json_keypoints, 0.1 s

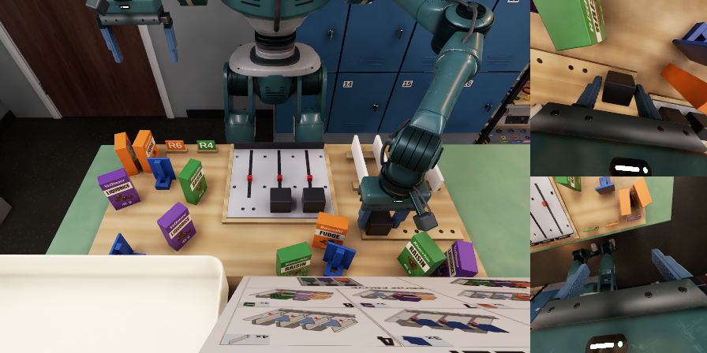R 304 -285 1115, 0 0 -100, 0 -100 0, 110. L 590 203 902, 0 0 -100, 0 -100 0, 58. Base. Camera 929 -23 1447, -65 -1 -76, 0 100 -1
{"right": {"points": [303.9, -284.6, 1235.2, 303.9, -219.6, 1115.2, 303.9, -349.6, 1115.2]}, "left": {"points": [590.2, 202.2, 1021.9, 589.4, 163.7, 901.8, 589.8, 241.4, 902.0]}, "base": [0.0, 0.0, 0.000]}

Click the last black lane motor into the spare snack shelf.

{"right": {"points": [304.0, -284.6, 1235.1, 304.0, -219.6, 1115.1, 304.0, -349.6, 1115.1]}, "left": {"points": [590.3, 202.4, 1021.9, 589.7, 174.4, 901.9, 589.9, 231.0, 902.0]}, "base": [-0.2, 0.1, 0.000]}
